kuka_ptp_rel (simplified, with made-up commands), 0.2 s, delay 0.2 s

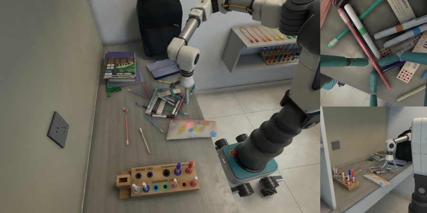R joints 70 74 -89 117 -107 71 -37, 390 -287 -11, 3 4 -100, -12 -99 -4, 23, tips 0 -18 167, 15 9 167, -16 9 167. Torso joints 308. Base. Camera 622 250 697, -12 -60 -79, -97 23 -3

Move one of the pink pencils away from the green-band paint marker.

GRIP(23.7)
